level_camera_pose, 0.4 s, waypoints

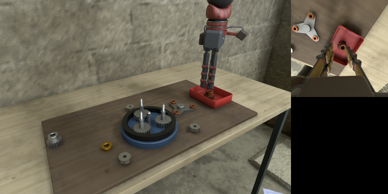R 222 272 639, 0 100 1, 49 -1 87, 37. Base. Camera 367, -2 46 89, 100 3 0
R556568410500600501549499587037 B500500500

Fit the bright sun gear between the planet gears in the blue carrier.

R523559394500600500551500586037
